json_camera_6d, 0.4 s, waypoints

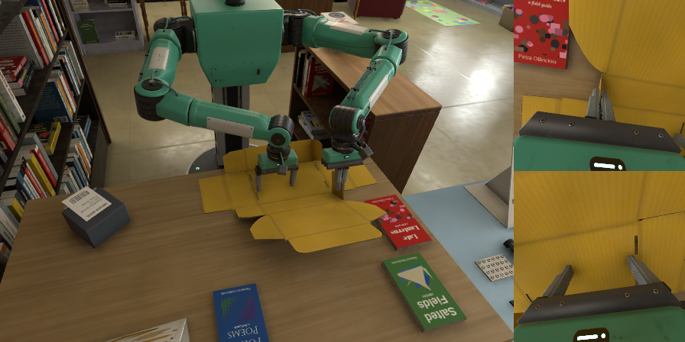R 59 44 1045, -2 74 67, -97 15 -20, 100. L 249 45 983, 3 89 45, -97 14 -20, 2. Base. Camera 750, 3 -74 -67
{"right": {"position": [0.059, 0.044, 1.045], "rotation": [0.247, 0.655, -0.714, -0.969, 0.149, -0.199], "gripper": 0.100}, "left": {"position": [0.249, 0.045, 0.983], "rotation": [0.241, 0.431, -0.870, -0.970, 0.136, -0.201], "gripper": 0.002}, "base": [0.000, 0.000, 0.000]}

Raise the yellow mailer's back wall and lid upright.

{"right": {"position": [0.057, 0.060, 1.060], "rotation": [0.249, 0.659, -0.710, -0.968, 0.151, -0.200], "gripper": 0.100}, "left": {"position": [0.245, 0.028, 1.002], "rotation": [0.239, 0.427, -0.872, -0.970, 0.141, -0.197], "gripper": 0.003}, "base": [0.000, 0.000, 0.000]}
